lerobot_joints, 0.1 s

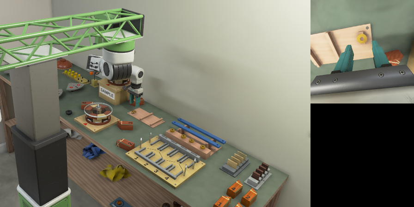R joints -72 73 106 70 -78 -70 -2, 777 280 81, 0 0 -100, 1 100 0, 44. Torso joints 606. Base. Camera -645 -992 1126, 70 54 -48, 65 -76 10
{"j1.pos": -71.9, "j2.pos": 72.6, "j3.pos": 105.7, "j4.pos": 70.0, "j5.pos": -78.3, "j6.pos": -69.9, "j7.pos": -2.1, "grip.pos": 47, "t1.pos": 606.2, "forward.pos": 0.0, "left.pos": 0.0, "turn_left.pos": 0.0}

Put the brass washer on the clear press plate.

{"j1.pos": -71.9, "j2.pos": 72.2, "j3.pos": 105.9, "j4.pos": 69.8, "j5.pos": -78.0, "j6.pos": -69.6, "j7.pos": -2.0, "grip.pos": 47, "t1.pos": 606.1, "forward.pos": 0.0, "left.pos": -0.1, "turn_left.pos": 0.0}
